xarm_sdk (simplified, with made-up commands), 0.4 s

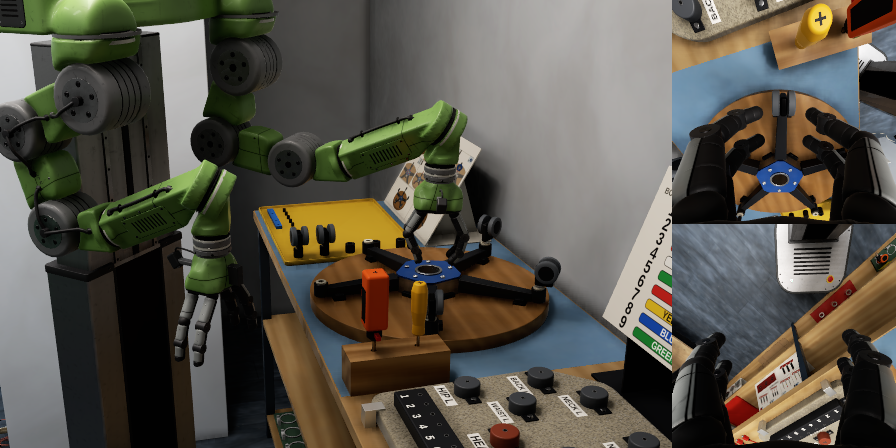R 266 -181 171, 0 0 -100, 0 100 0, 126, tips 18 -74 147, 18 74 147, -18 74 147, -18 -74 147. L 472 243 211, -3 -2 -100, -90 -43 3, 47, tips 18 31 146, 18 -31 146, -18 -31 146, -18 31 146. Base. Camera 1048 -1172 782, -46 83 -32, 87 49 -1
right.set_servo_cartesian([266.4, -180.7, 171.3, -180.0, -0.1, -180.0])
right.set_gripper_position(850)
right.move_thumb(18.4, -73.8, 146.7)
right.move_index(18.4, 73.7, 146.7)
right.move_middle(-18.4, 73.7, 146.7)
right.move_ring(-18.4, -73.7, 146.7)
left.set_servo_cartesian([472.2, 243.5, 211.2, 178.1, -0.3, -64.6])
left.set_gripper_position(315)
left.move_thumb(18.4, 31.2, 146.2)
left.move_index(18.4, -31.5, 146.2)
left.move_middle(-18.4, -31.0, 146.3)
left.move_ring(-18.4, 31.2, 146.1)
base.move(0.0, 0.0, 0.0)

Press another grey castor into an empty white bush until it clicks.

right.set_servo_cartesian([263.5, -178.3, 172.3, -179.8, 0.0, -180.0])
left.set_servo_cartesian([469.2, 245.8, 211.7, 178.1, -0.5, -64.6])
left.set_gripper_position(316)
left.move_thumb(18.4, 31.4, 146.2)
left.move_index(18.4, -31.8, 146.1)
left.move_middle(-18.4, -31.4, 146.4)
left.move_ring(-18.4, 31.6, 146.2)
base.move(23.7, -31.6, 1.9)
